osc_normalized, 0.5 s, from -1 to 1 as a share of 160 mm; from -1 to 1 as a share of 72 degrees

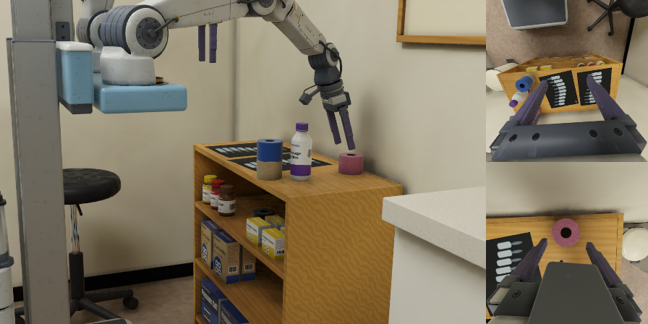R 896 -6 287, 29 -4 -96, -13 -99 0, 80. L 584 242 507, 0 0 -100, 0 100 0, 80. Camera 3 -1406 580, 38 90 -21, 92 -39 1

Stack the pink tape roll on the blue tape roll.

[0.010, 0.003, -0.012, 0.000, -0.003, -0.002, -1.00, 0.000, 0.001, 0.000, 0.000, 0.000, 0.000, -1.00]
